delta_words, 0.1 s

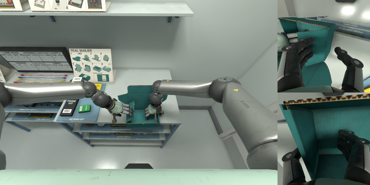R 112 767 379, 4 100 0, -100 4 -4, 76, tips 0 -47 145, 23 46 146, 0 46 146, -23 46 146. L -93 671 345, 42 90 11, -91 42 -1, 59, tips 0 39 145, 23 -34 146, 0 -37 146, -23 -37 147. Base. Head 0 52. Camera 1639, 0 79 61, 100 0 0

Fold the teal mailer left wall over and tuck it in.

R down 10 tipright 2 open 5t500499500i500505500m500504501r500505500 L right 22 down 11 away 1 tipleft 7 close 1t500500500i500495501m500500500r500500500 B500500500
